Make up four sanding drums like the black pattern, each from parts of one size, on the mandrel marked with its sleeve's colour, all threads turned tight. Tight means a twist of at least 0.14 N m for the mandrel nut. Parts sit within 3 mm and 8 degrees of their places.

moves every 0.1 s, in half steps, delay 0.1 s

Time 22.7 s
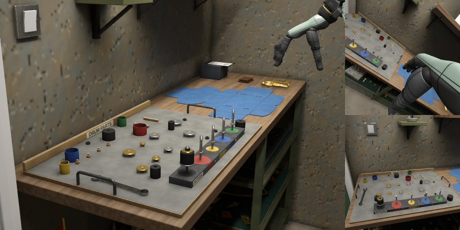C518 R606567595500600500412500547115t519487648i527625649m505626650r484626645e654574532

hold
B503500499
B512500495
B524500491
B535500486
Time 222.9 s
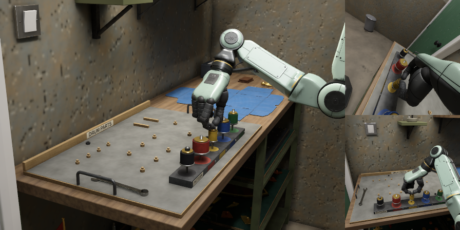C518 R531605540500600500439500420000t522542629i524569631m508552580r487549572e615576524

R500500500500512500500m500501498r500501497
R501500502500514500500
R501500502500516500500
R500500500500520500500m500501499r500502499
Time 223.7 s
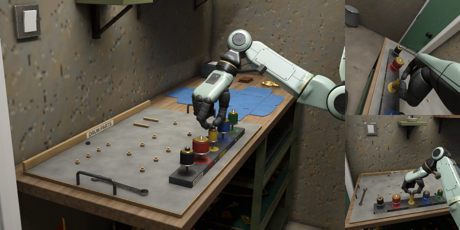C518 R531605540500600500423500437000t521542629i524569631m508554576r487552568e620577521

R501502502500526500500
R502502499500526500500
R502502499500526500500
R503502500500526500500
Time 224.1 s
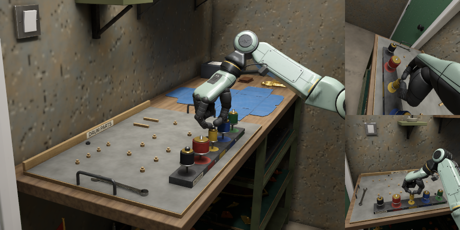C518 R531605540500600499412500453000t520542629i524569631m508554576r487552568e625577518

R502502499502524499500
R502502499502520499500
R502502499501510502500
hold
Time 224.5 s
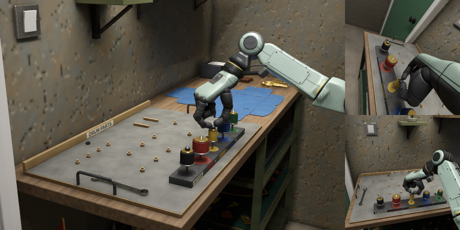C518 R532605540501600499405500470000t519542629i524569631m508554576r487552568e629577515

R502502499500500500500
hold
Rt504509496i501491496
Rt502503499i501497499
Rt500499500i500501500
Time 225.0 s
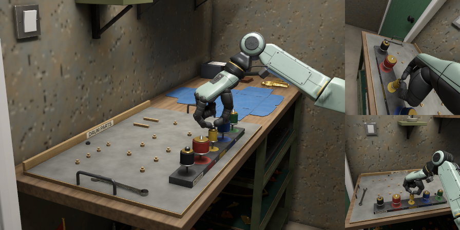C518 R532605541500600500404500471000t519542629i524569631m508554576r487552568e630577515

hold
Rt500498500
Ri500502500
Rt500497500i500503500
R500500500t500498500i499504500
Rt501499500m500499504r500498504
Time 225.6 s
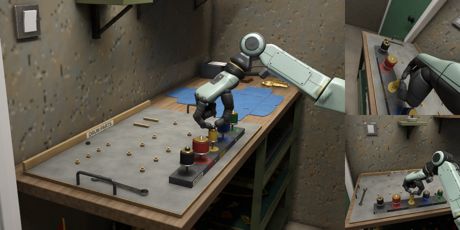C518 R532605540500600500404500471003t520540629i524571631m508554576r487552568e630577515

Rt502500500i500501500m500500507r500497507
Rm500500507r500497508
Rm500500507r500499507
Rt501500500m500499506r500500505
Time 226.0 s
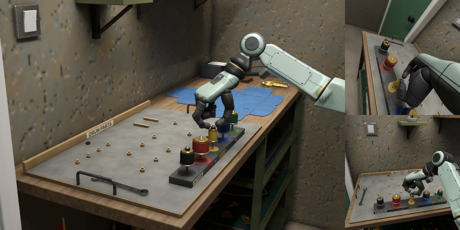C518 R532605540500600500404500471005t521539629i524574631m508553582r487549574e630577515

Rm500499505r500500503
hold
R500498500t500498500i499502500
R499488508500496500500t500496500i499503500
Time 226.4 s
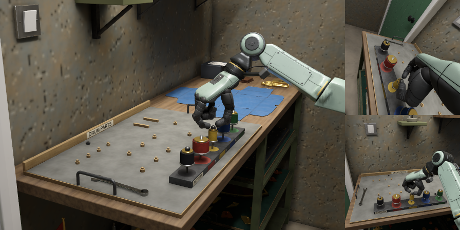C518 R532605540500600500404500471005t522539629i524574631m508552589r487549579e630577515

R500480521500488500500
R497482539500478500500
R497490555500472500500
R496498561500468500500
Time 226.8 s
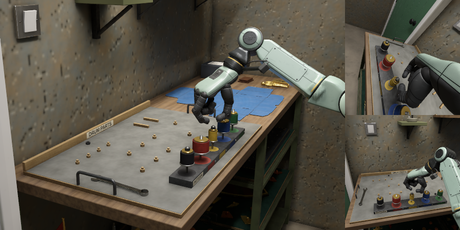C518 R532602545500600500408500462010t522535629i523577631m508552589r487548579e625577518

R498504559500466497500
R498508559500468497500
R497512558500468500500
R497522558500468500500
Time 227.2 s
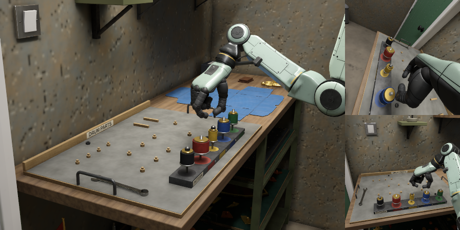C518 R531602558500600500420500440010t522535629i523577631m508552589r487548579e613576528

R498534557502470499500
R498548544502476499500
R499554530500484500500
R500544516500492500500
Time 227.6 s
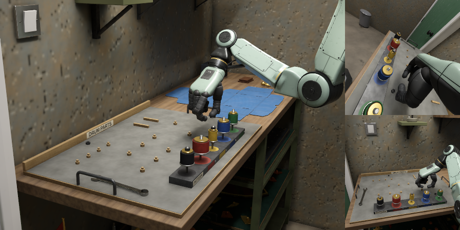C518 R530610570500600499436500423010t522535629i523577631m508552589r487548579e605573538

R501528504503496500500
R500514500
hold
hold
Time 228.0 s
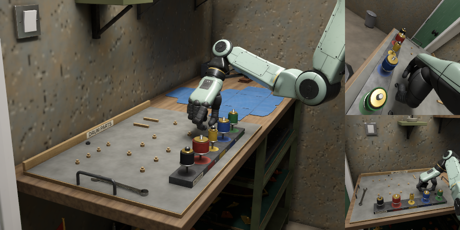C518 R531617572500600500439500421010t522535629i523577631m508552589r487548579e604572539

hold
hold
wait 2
R500514500500502500500
R499528498
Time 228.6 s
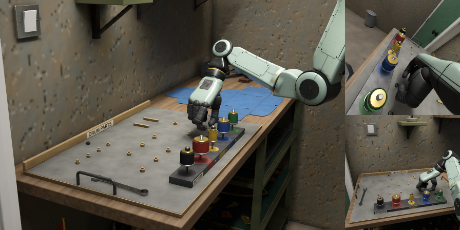C518 R530618572500600500439500421010t522535629i523577631m508552589r487548579e604572539

R499534498500502500500
R498532501
R500526500
R500516500
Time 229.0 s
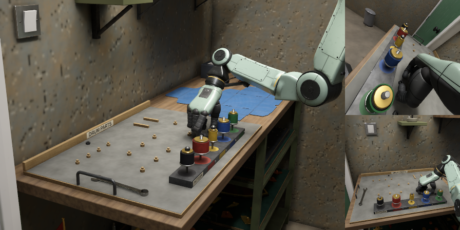C518 R530625572500600500438500422010t522535629i523577631m508552589r487548579e605573538

hold
hold
Rt500502500i500498500
Rt501505500i501495500
Ri501495500
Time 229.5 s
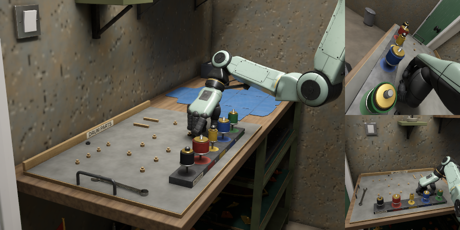C518 R530626572500600500438500422009t522536629i523576631m508552589r487548579e605573538

Rt500503500i501494500
Ri501495500
Rt500501500i501495500
R500502500t500503500i500495500
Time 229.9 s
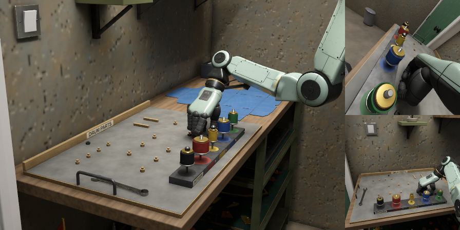C518 R530626572500600500438500422001t522540629i525570631m508552589r487548579e605573538

Rt500500499i500499499
Rt500502498i500497498m500500498r500500498
R500502500m500500496r500500496
Rt501504499i501496499
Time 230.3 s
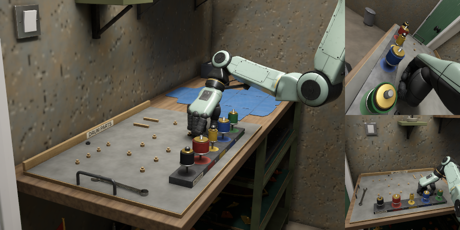C518 R530626572500600500438500422001t522540628i525567631m508552589r487548579e605573538

Rm500500496r500500496
Ri501496498m500500496r500500497
Rm500500496r500500497
Rm500500496r500501497
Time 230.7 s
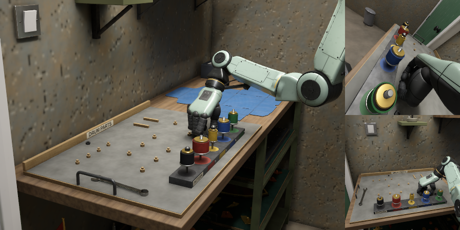C518 R530626572500600500438500422000t522540628i525567631m508552583r487549574e605573538

R500498500
R500486500i500496498m500501497r500501498
R502468499500502500500
R506446492500510500500r500501498
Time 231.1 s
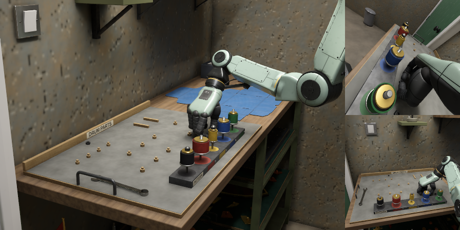C518 R530625572500600500438500422000t522540629i525567631m508553579r487550571e605573538

R512428487498518501500r500501499
R519426482498526501500m500500501r500501500
R522432476499532498500r500500501
R522442476499532498500t500504498
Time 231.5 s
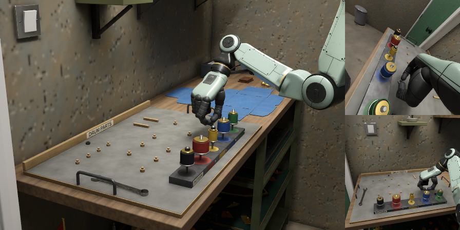C518 R533611570499600500428500430000t523541629i525566631m508553578r487551569e609574534

R522450476500532500500t500505498
R522458476500534500500m500500499
R522468476499534498500i501496498r500500499
R520486478499530498500
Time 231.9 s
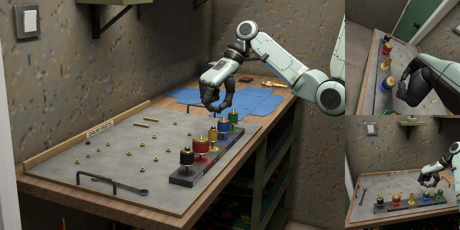C518 R538599564500600500413500451000t522541629i525566631m508553579r487551570e616576527

R517504480500524500500
R511518488500514500500
R505522496500506500500t500504499
R500516500t500503499i500497499m500500501r500500501
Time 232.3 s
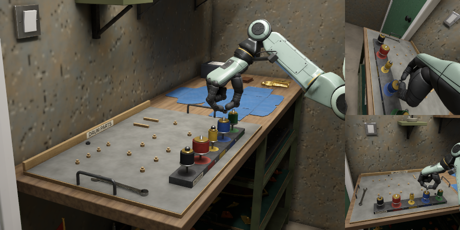C518 R542599560500600500405500468000t522541629i525566631m508553578r487551569e624577519

R498506501m500500502r500500502
Rm500499503r500499503
R500500500
Rt501503499m500500502
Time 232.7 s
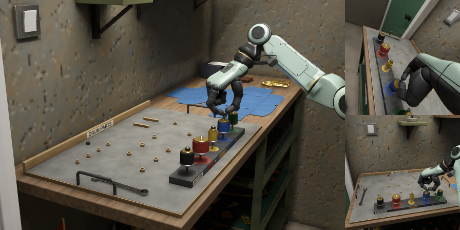C518 R541601560500600500405500468000t522541629i525566631m508553580r487550571e624577518

hold
hold
R498506501
R498512501
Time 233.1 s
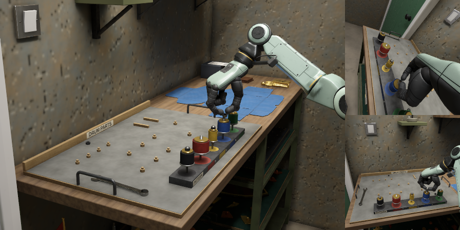C518 R541601560500600500405500468000t522541629i525566631m508553581r487550572e624577518

R500514500
R500512500
R500508500
hold
